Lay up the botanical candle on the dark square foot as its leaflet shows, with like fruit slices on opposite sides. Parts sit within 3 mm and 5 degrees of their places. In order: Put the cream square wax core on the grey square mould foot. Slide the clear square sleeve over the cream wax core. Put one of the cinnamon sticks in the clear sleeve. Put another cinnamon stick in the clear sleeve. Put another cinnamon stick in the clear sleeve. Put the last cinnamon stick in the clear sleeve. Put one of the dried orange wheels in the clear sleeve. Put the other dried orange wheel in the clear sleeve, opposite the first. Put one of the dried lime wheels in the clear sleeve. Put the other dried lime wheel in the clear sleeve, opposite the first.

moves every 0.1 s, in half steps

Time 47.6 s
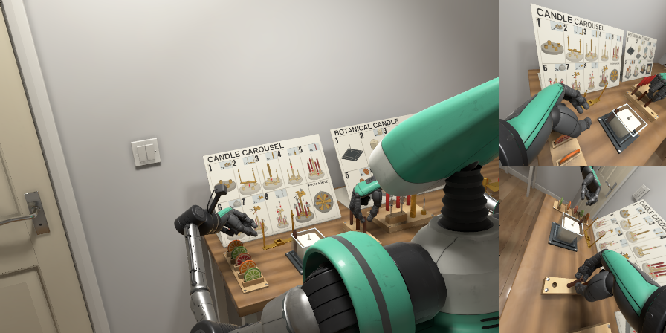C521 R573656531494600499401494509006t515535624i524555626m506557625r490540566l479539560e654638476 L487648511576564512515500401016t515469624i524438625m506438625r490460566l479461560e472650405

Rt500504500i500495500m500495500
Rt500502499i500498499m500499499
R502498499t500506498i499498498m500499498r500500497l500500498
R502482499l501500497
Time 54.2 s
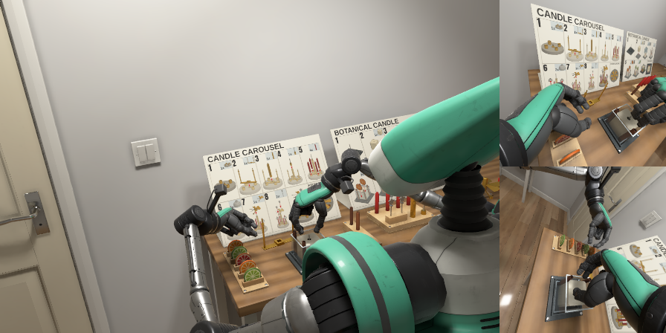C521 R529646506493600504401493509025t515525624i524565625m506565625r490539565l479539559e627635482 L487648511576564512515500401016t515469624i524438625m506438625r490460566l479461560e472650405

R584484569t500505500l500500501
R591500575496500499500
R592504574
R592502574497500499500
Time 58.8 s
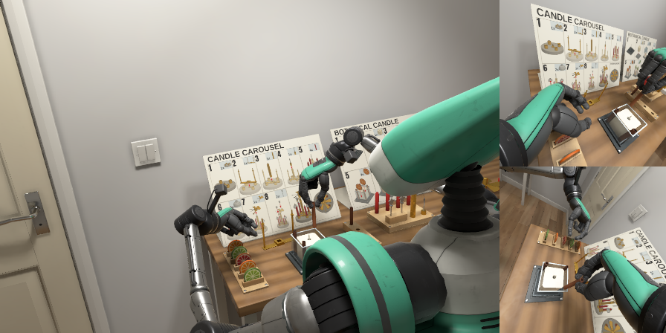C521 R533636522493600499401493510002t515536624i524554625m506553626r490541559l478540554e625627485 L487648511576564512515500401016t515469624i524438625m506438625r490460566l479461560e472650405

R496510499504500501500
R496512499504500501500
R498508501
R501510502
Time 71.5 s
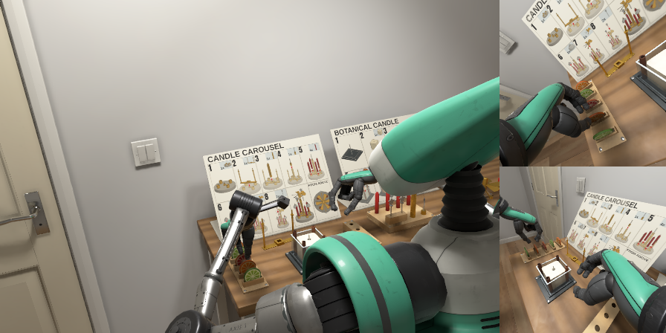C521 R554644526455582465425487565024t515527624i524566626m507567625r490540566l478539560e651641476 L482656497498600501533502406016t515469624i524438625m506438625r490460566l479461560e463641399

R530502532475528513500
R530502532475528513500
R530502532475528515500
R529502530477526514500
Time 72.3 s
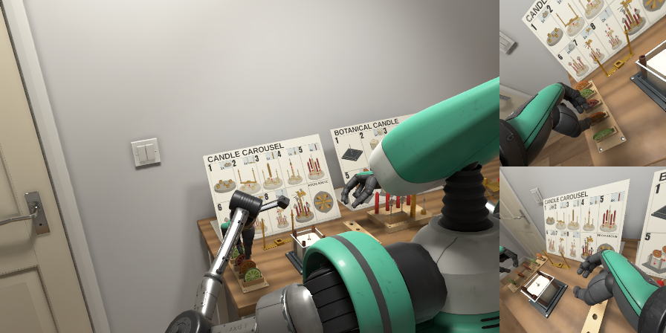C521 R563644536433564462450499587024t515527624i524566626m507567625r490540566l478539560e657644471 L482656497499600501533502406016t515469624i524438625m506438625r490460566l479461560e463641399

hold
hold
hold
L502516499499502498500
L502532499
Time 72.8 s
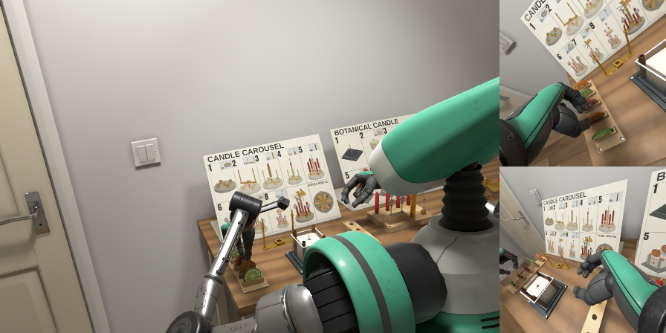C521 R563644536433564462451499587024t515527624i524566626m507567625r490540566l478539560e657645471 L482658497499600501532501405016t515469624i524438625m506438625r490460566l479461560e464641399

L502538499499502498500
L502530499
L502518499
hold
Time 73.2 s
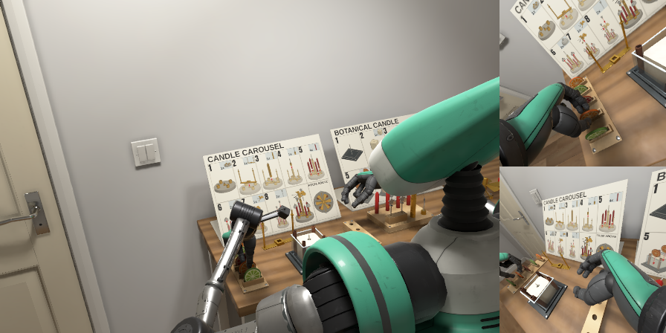C521 R563644536433564462450499587024t515527624i524566626m507567625r490540566l478539560e657645471 L482663497500600501532501405016t515469624i524438625m506438625r490460566l479461560e464643397

hold
hold
Lt500496500i500505500m500505500
hold
Li500505500m500505500
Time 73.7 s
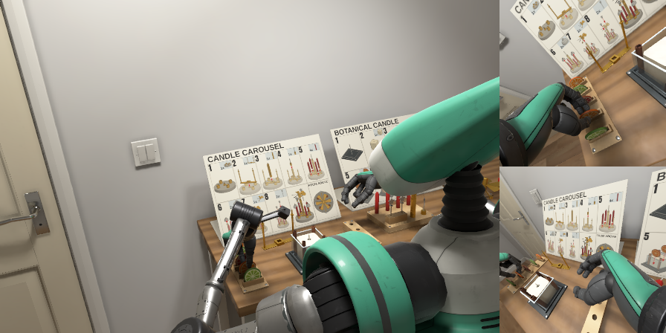C521 R563644536433564462450499587024t515527624i524566626m507567625r490540566l478539560e657645471 L482663497500600501532501405008t515466624i524442626m506442625r490460566l479461560e464643397

Lt500497500i500506500m500505500
Lt500497500i500505500m500505500
Li500506500m500505500
Lm500504500
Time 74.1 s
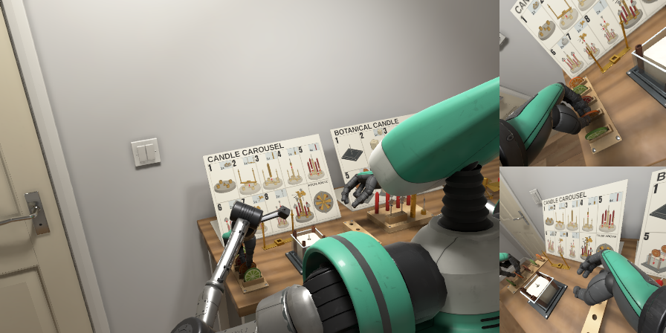C521 R563644536433564462450499587024t515527624i524566626m507567625r490540566l478539560e657645471 L482663497500600501532501405002t515464624i525447626m506447626r490460566l479461560e464643397

Lt500497499i499503499m500501499r500500499l500500499
L500488500t500496499r500500497l500500497
L500468500i499501499
L502442499r500500497
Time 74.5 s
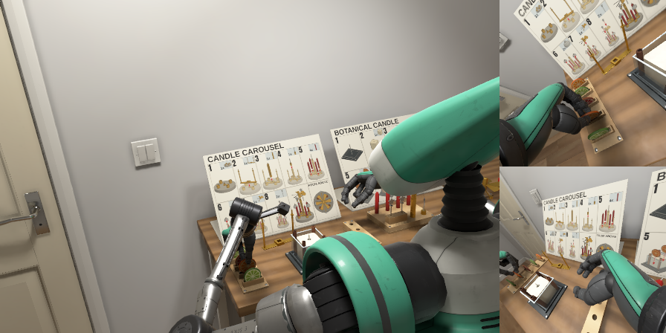C521 R563644536433564462450499587024t515527624i524566626m507567625r490540566l478539560e657645471 L482659497500600501532501405001t515463624i524447626m506447625r490460563l478461557e464643398

L506422500t500495499i499502499m500503499r500499498l501499498
L522410503
L545408508
L568416513
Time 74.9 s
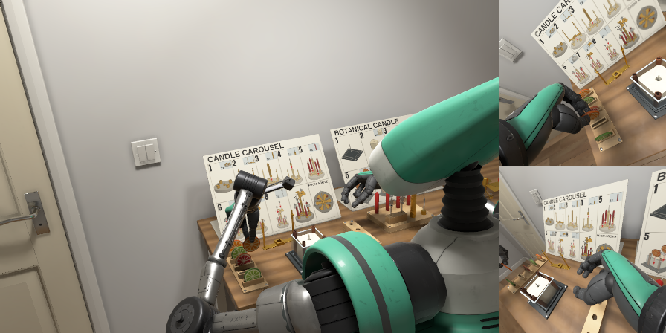C521 R563644536433564462450499587024t515527624i524566626m507567625r490540566l478539560e657645471 L488642498500600501532501405001t515463624i524447626m507447625r490459562l479460556e465638406

L585428516
L594436517
L598442516e538466576
L601448517501500502500e529446568
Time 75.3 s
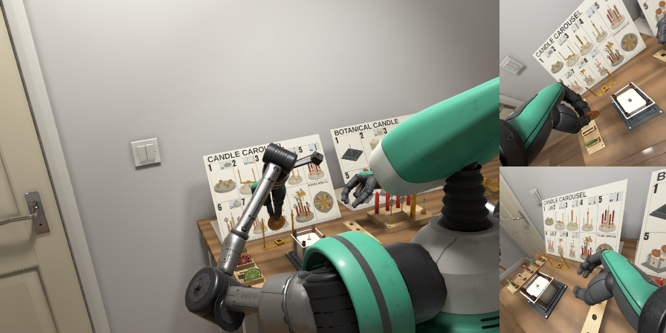C521 R563644536433564462450499587024t515527624i524566626m507567625r490540566l478539560e657645471 L507630501500600501532501405001t515463624i524447626m507447625r490459562l479460556e472633422

L602460516e522430558
L596488516e519438544
L585530514e520476529
L565562510e520514515
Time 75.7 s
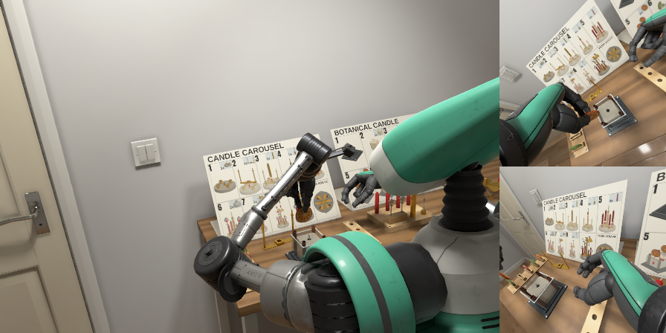C521 R563644536433564462450499587024t515527624i524566626m507567625r490540566l478539560e657645471 L525630505499600501532501405001t515463624i524447626m507447625r490459562l479460556e476622431

L542576507e513534502
L522568503
L511556501
L504534499
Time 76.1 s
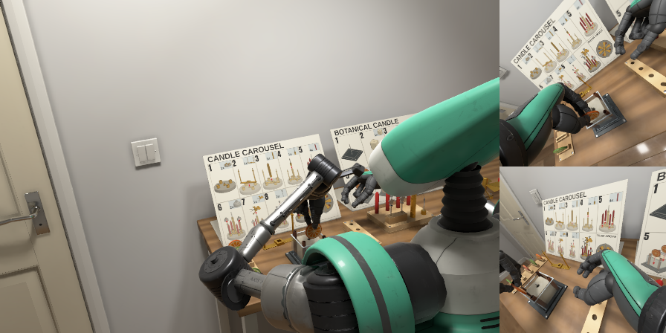C521 R563644536433564462450499587024t515527624i524566626m507567625r490540566l478539560e657645471 L530643505499600501532501405001t515463624i524447626m507447625r490459562l479460556e478628431

hold
L500504500
hold
hold
L501502502
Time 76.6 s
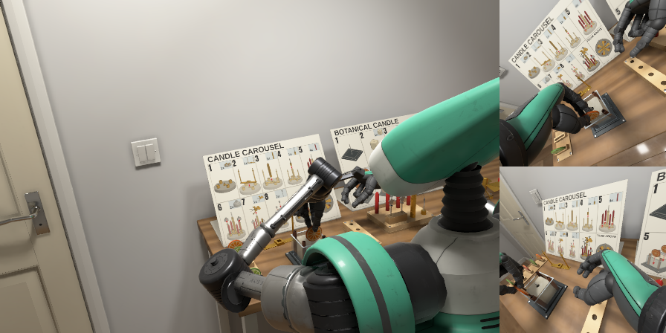C521 R563644536433564462450499587024t515527624i524566626m507567625r490540566l478539560e657645471 L530644505499600501532501405001t515463624i524447626m507447625r490459562l479460556e478629431

L501504504497500499500
L501506502
L500506500t501496499r500500499l500500499
L499508498
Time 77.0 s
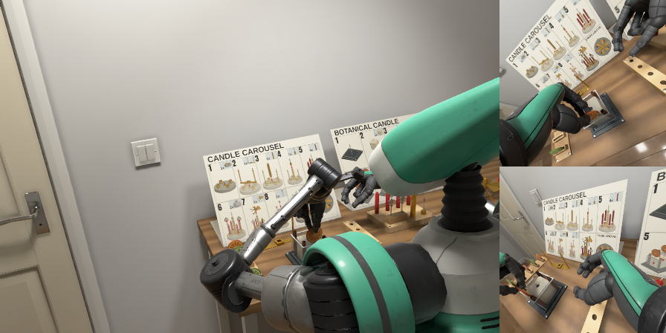C521 R563644536433564462450499587024t515527624i524566626m507567625r490540566l478539560e657645471 L530645506500600500532500405001t515463624i524447626m507447625r490459561l479460555e478630431

L501508496
L501508496
L501508497
L500514500
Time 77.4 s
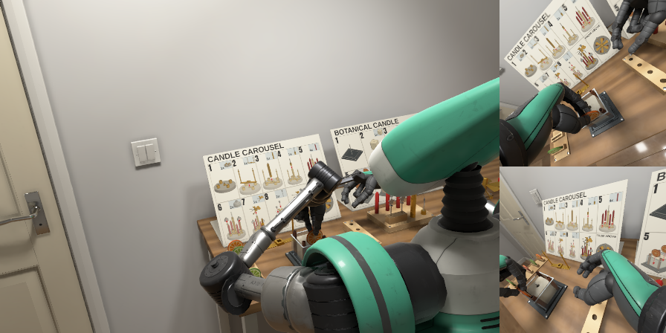C521 R563644536433564462450499587024t515527624i524566626m507567625r490540566l478539560e657645471 L530647505500600500532500405001t515463624i524447626m507447625r490459561l479460555e478631430

L500520500
L500524500
L500524500
L500520500
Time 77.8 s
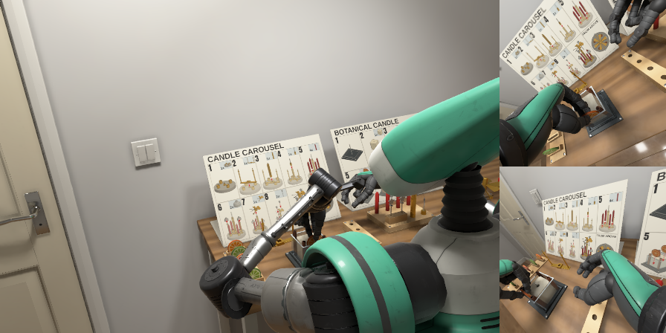C521 R563644536433564462450499587024t515527624i524566626m507567625r490540566l478539560e657645471 L530652506500600500532500405001t515463624i524447626m507447625r490459561l479460555e478633429

L499516498
L500508500
L500504500
hold
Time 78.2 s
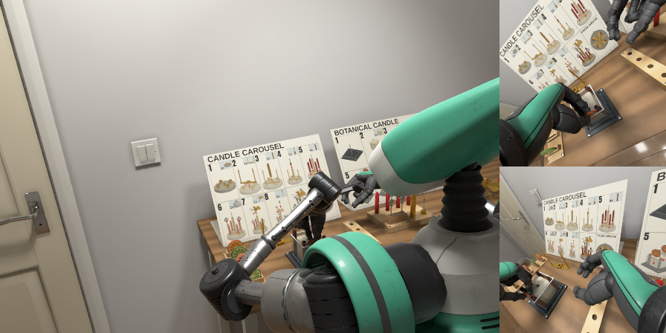C521 R563644536433564462450499587024t515527624i524566626m507567625r490540566l478539560e657645471 L530654506500600500532500405001t515463624i524447626m507447625r490459561l479460555e478634428

hold
Lt501498500i500501500m500501500
Lt500499500i500501500m500501500
Lt500501500i500499500m500499500
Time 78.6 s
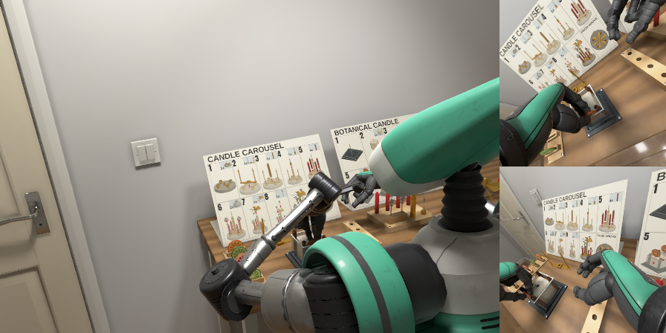C521 R563644536433564462450499587024t515527624i524566626m507567625r490540566l478539560e657645471 L530654505500600500532500405002t516464625i524446626m507447626r490459561l479460555e478634428

Lt500502500i500498500m500498500
Lt500502500i500497500m500497500
Lt500503500i500497500m500497500
Lt500505500i500492500m500493500r500500502l500500502
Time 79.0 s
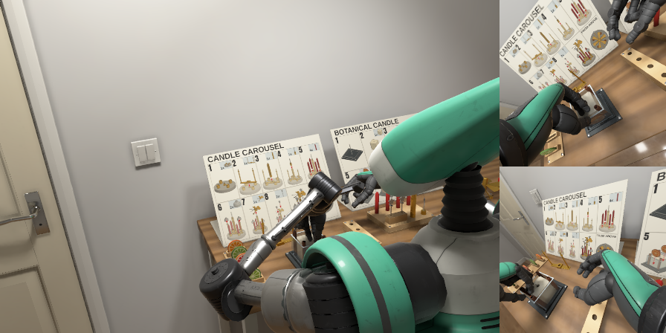C521 R563644536433564462450499587024t515527624i524566626m507567625r490540566l478539560e657645471 L530654505500600500532500405008t515466625i524443626m507443626r490459561l479460555e478634428

Lt500503500i500494500
Lr500500503
Ll500500502
Lr500500502
Lr500500502
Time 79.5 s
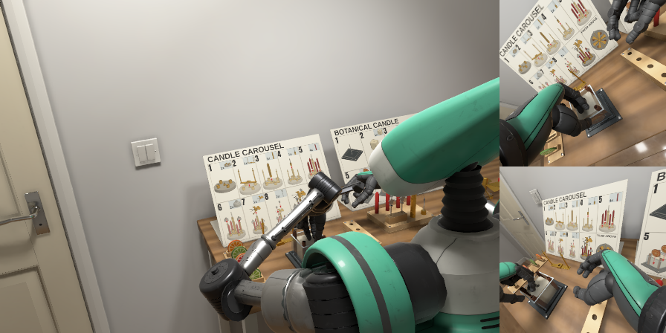C521 R563644536433564462450499587024t515527624i524566626m507567625r490540566l478539560e657645471 L530654505500600500532500405016t515469625i524438626m507438626r490459564l478460558e478634428

L500488500l500501501
L499468498r500501501
L484454497
L456456496l501500501
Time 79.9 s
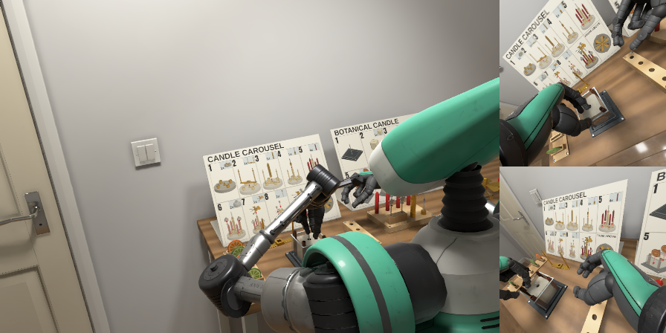C521 R563644536433564462450499587024t515527624i524566626m507567625r490540566l478539560e657645471 L528648505500600500532500405016t515469625i524438626m507438626r490460566l478461559e478632429

L425472496l501500501e459482467
L404496496e451488449
L394512504
L394520517
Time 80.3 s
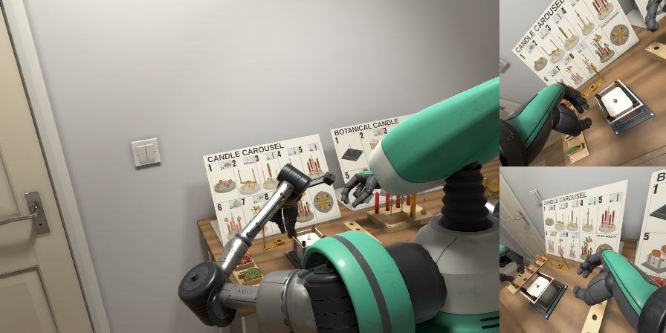C521 R563644536433564462450499587024t515527624i524566626m507567625r490540566l478539560e657644471 L509647505500600500532500405016t515469625i524438626m507438626r490460566l479461560e469630420

L397518532
L401516544
L405514551503500501500
L407514555
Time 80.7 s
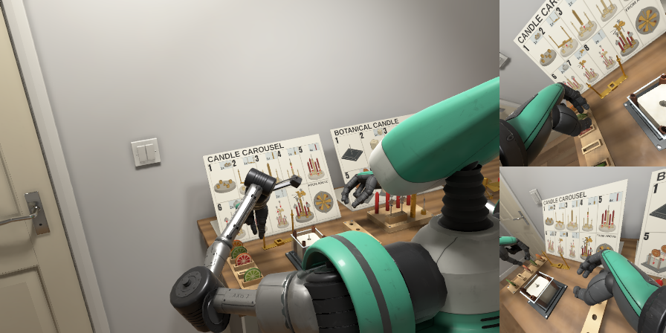C521 R563644536433564462450499587024t515527624i524566626m507567625r490540566l478539560e657645471 L490650514500600500531500405016t515469625i524438626m507438626r490460566l479461560e466629416

L410516558
L416518558
L434530548
L459544529
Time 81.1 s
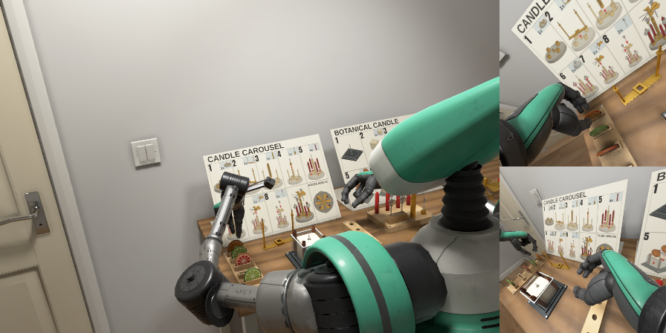C521 R563644536433564462451499587024t515527624i524566626m507567625r490540566l478539560e657644471 L474655524500600500532500405016t515469625i524438626m507438626r490460566l479461560e468628419

L481548513
L495542504e498510494
L501526502
L502512499
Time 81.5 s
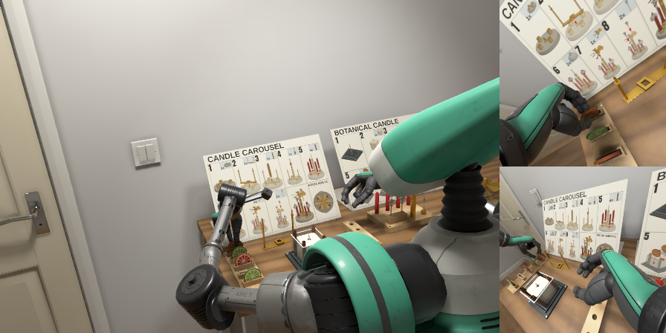C521 R563644536433564462450499587024t515527624i524566626m507567625r490540566l478539560e657645471 L472663525499600501532501405016t515469625i524438626m507438626r490460566l479461560e468630419

hold
hold
Lt500496500i500505500m500504500
L500500500t500494500i500507500m500506500
Lt500494499i500507499m500506499
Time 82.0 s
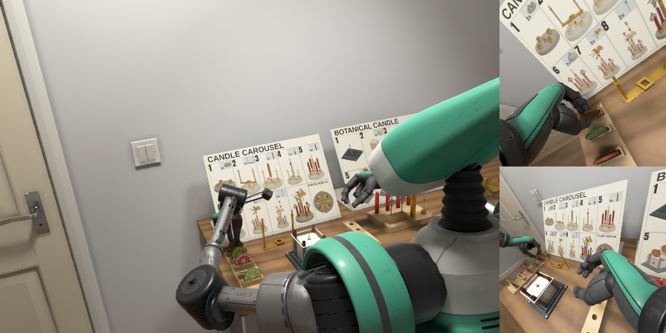C521 R563644536433564462450499587024t515527624i524566626m507567625r490540566l478539560e657645471 L473663525499600501532501405009t515466625i524442626m507441626r490460566l479461560e468630419

Lt500494499i500508499m500506499
Lt499495500m500506500
Lt500501500i500501500m500503500
Lt500496498i499501499m499500499r500499499l500500499
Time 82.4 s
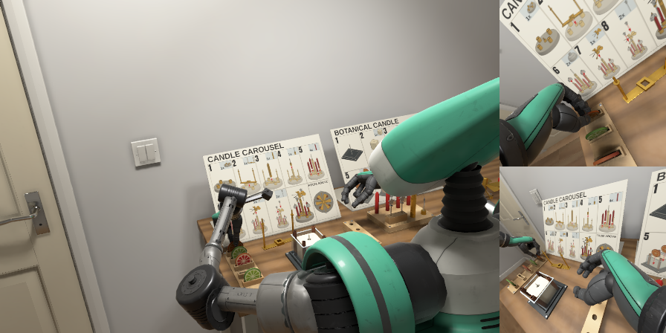C521 R563644536433564462450499587024t515527624i524566626m507567625r490540566l478539560e657645471 L473663525499600501532501405001t515463625i524447626m507447626r490460566l479461560e468630419

Lr500500498l500500497
L500496500t500493498i499504499m499502499r500500497
L500478500r500500497
L500456500m500504499l500499498
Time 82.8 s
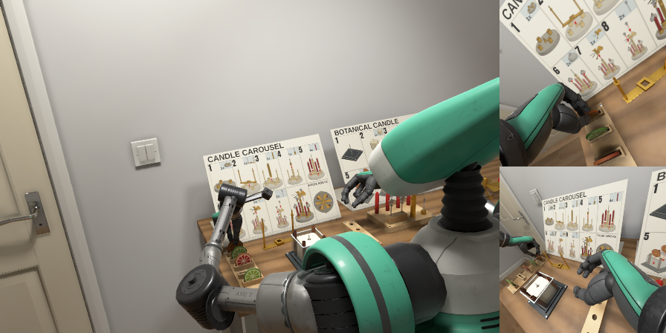C521 R563644536433564462450499587024t515527624i524566626m507567625r490540566l478539560e657645471 L473662525499600501532501405001t515462624i524447626m506446625r490460563l479461557e468630419

L502430499r500499498
L506414498
L515400499
L528398497
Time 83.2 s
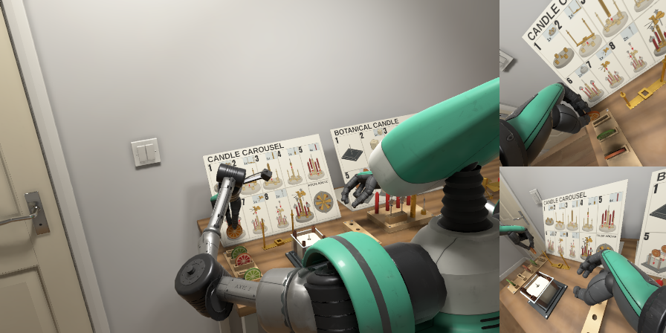C521 R563644536433564462450499587024t515527624i524566626m507567625r490540566l478539560e657645471 L474646525499600501532501405000t515462624i524447626m506446625r490459561l479460555e468625422

L558414495
L584438493
L602466491e519486525
L609482491
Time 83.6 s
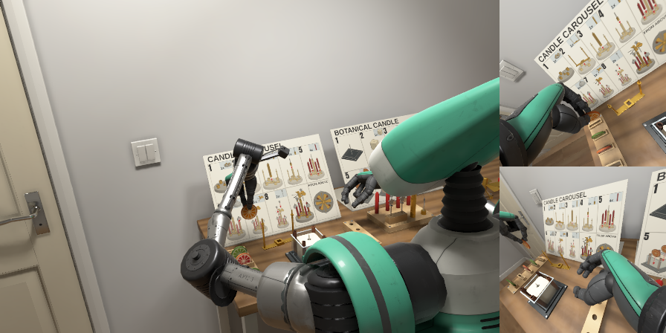C521 R563644536433564462450499587024t515527624i524566626m507567625r490540566l478539560e657645471 L489632524499600501532501405000t515462624i524447626m506447625r490459561l479460555e471620427

L611494490
L613502490
L611510490
L606518490
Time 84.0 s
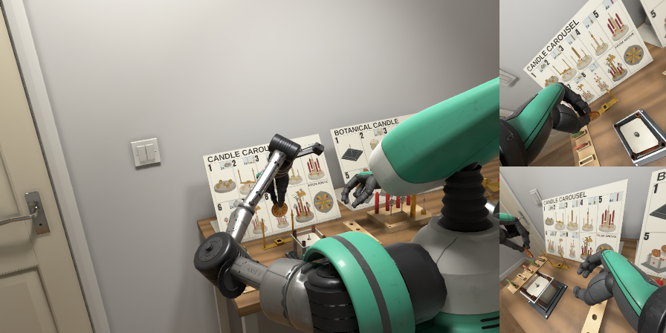C521 R563644536433564462450499587024t515527624i524566626m507567625r490540566l478539560e657645471 L511633522499600501532501405000t515462624i524447626m506447625r490459561l479460555e477621433

L586534492
L561546494
L533550497e509518501
L516542497500500500500
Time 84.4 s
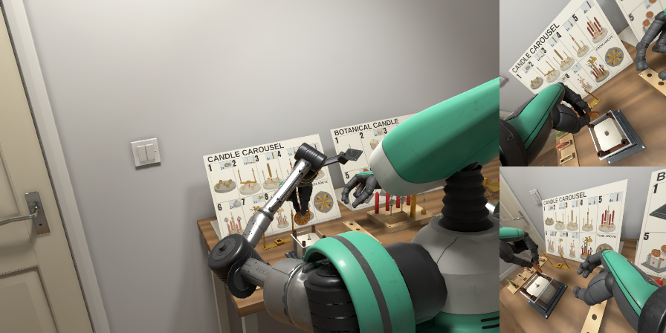C521 R563644536433564462450499587024t515527624i524566626m507567625r490540566l478539560e657645471 L524641521499600501532501405000t515462624i524447626m506447625r490459561l479460555e482625436

L504524499
hold
hold
hold
L499500498503496501500
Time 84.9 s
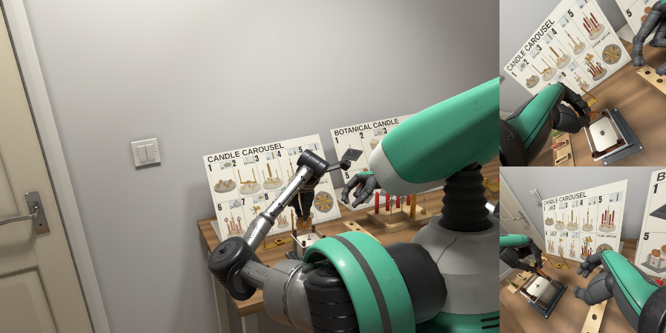C521 R563644536433564462450499587024t515527624i524566626m507567625r490540566l478539560e657645471 L525644521499600501532501405000t515462624i524447626m506447625r490459561l479460555e482626435

L501502497503492501500
L501502497503492501500
L501502497503492501500
L499504498
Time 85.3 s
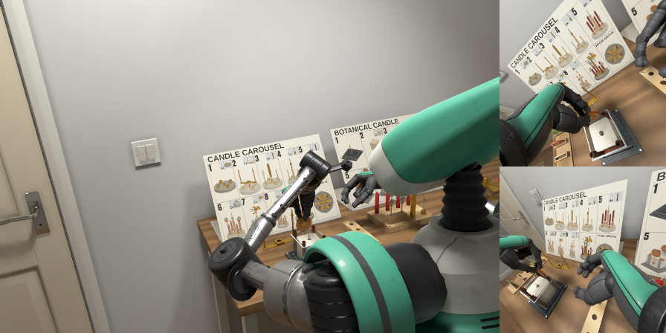C521 R563644536433564462450499587024t515527624i524566626m507567625r490540566l478539560e657645471 L525644521498600503537503407000t515462624i524447626m506447625r490459561l479460555e483626435

L499506498
L500506500
L501508502
L501508502
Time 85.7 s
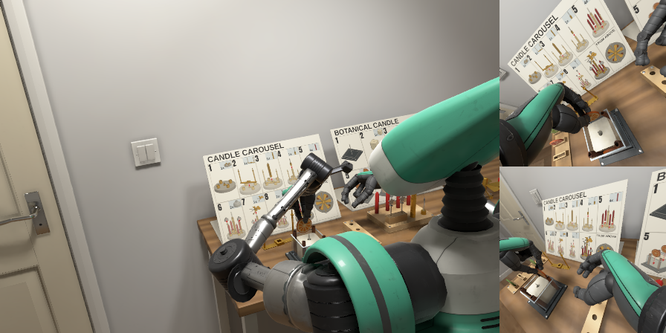C521 R563644536433564462450499587024t515527624i524566626m507567625r490540566l478539560e657645471 L525646521498600503538503407000t515462624i524447626m506447625r490459561l479460555e483627435

L500510500
L499514498
L501520496t501495499i499504499
L501524497
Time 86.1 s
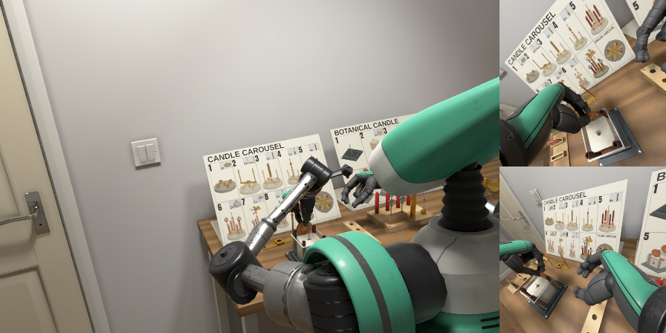C521 R563644536433564462450499587024t515527624i524566626m507567625r490540566l478539560e657645471 L525649521498600503538503407001t515463624i524447626m506447625r490459561l479460555e482628435

L501526497
L500522500
L500516500
L500508500
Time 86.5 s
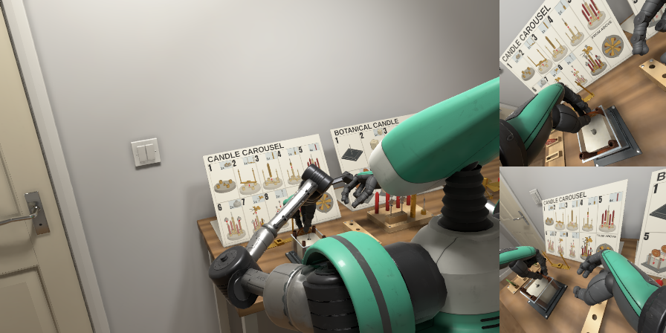C521 R563644536433564462450499587024t515527624i524566626m507567625r490540566l478539560e657645471 L525653521498600503538503407001t515463625i524448626m506447625r490459561l479460555e482630434

hold
hold
hold
Lt501497499i500502499m500501499
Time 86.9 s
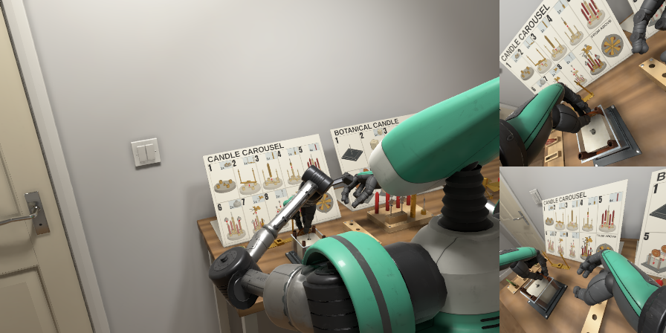C521 R563644536433564462450499587024t515527624i524566626m507567625r490540566l478539560e657645471 L525654521498600503537503407001t515463625i524448626m506447625r490459561l479460555e482631434

Lt501500500i500501500m500501500
Lt500501500i500499500m500499500
Lt500502500i499498500m500498500
Lt500502500i500497500m500497500
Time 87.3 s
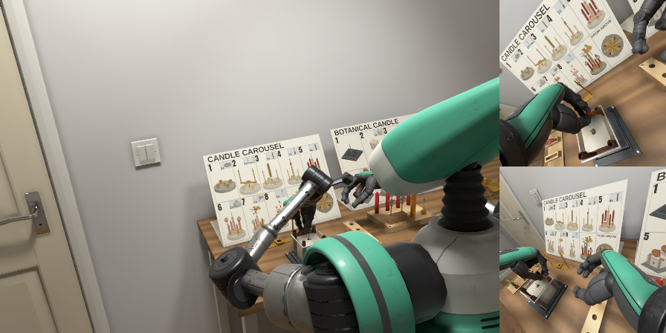C521 R563644536433564462450499587024t515527624i524566626m507567625r490540566l478539560e657645471 L525654521498600503537503407004t515465625i524446626m506445625r490459561l479460555e482631434

Lt500503500i500497500m500497500
Lt500506500i500491500m500493500r500500502l500500501
Lt500503500l500500502
hold
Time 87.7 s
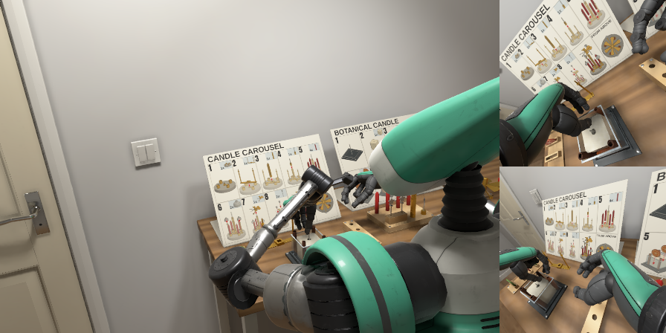C521 R563644536433564462450499587024t515527624i524566626m507567625r490540566l478539560e657645471 L525654521498600503537503407016t515469625i524438626m506438625r490459563l478460557e482631434

Lr500500502l500500502
hold
Li500501500r500500502
L499488498l500501501
L499470498r500501502
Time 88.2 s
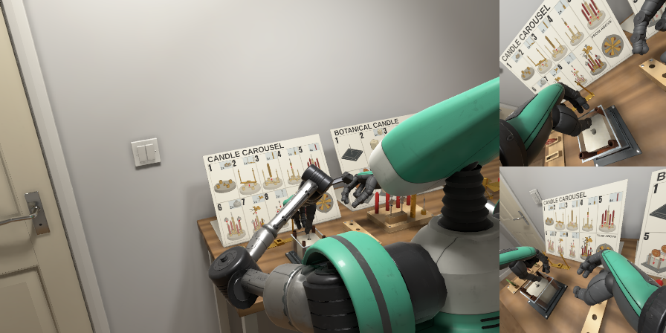C521 R563644536433564462450499587024t515527624i524566626m507567625r490540566l478539560e657645471 L525652520498600503538503407016t515469625i524438626m506438625r491459565l478460559e482630434

L488454489
L465456472500502500500l501501501
L442472452499502498500e447490456
L425496439497504499500
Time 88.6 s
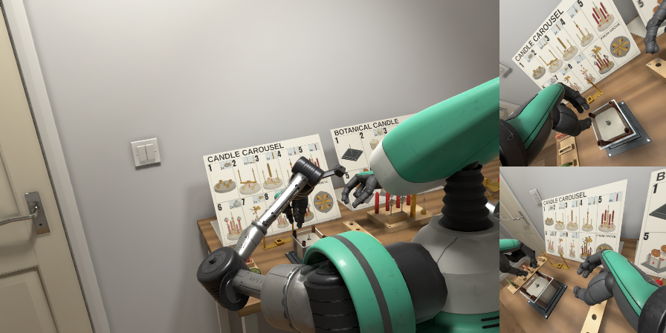C521 R563644537433563462450499587024t515527624i524566626m507567625r490540566l478539560e657645471 L517645514499600503537503407016t515469625i524438626m506438625r491460566l479461560e477628430

L418514432497504499500
L415522429497504499500
L418520431497504499500
L418520431
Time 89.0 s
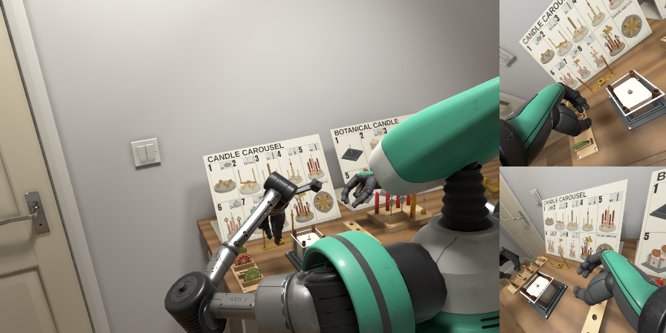C521 R563644536433564462450499587024t515527624i524566626m507567625r490540566l478539560e657645471 L501649500499600502534502406016t515469625i524438626m506438625r491460567l479461560e464630413

L420522432496504499500
L421528436
L439536449497502499500
L461546467e482488439
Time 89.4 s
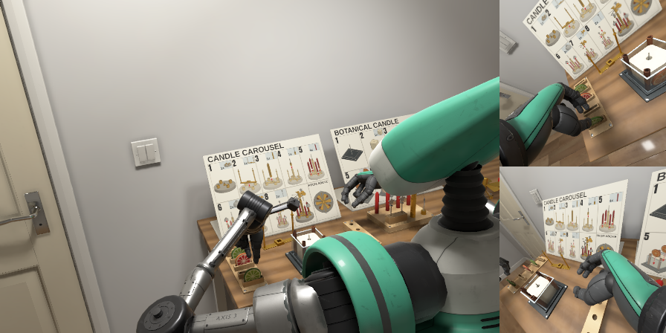C521 R563644536433564462450499587024t515527624i524566626m507567625r490540566l478539560e657644471 L487655488499600501532501405016t515469625i524438626m506438625r491460567l479461560e456628393

L482548485
L494542496
L500528500
hold
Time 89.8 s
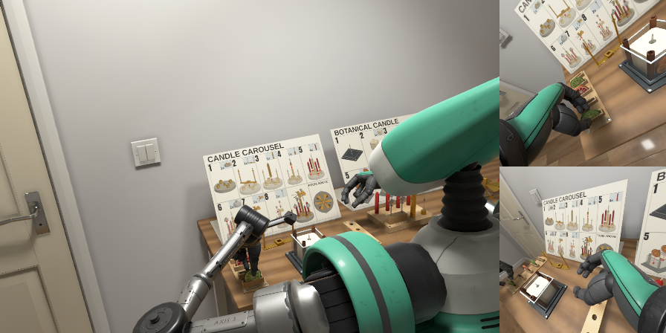C521 R563644536433564462450499587024t515527624i524566626m507567625r490540566l478539560e657645471 L486663487499600501532501405016t515469625i524438626m506438625r491460567l479461560e455628389

hold
L500500500
hold
L500500500
hold
Lt500494500i500507500m500505500
hold
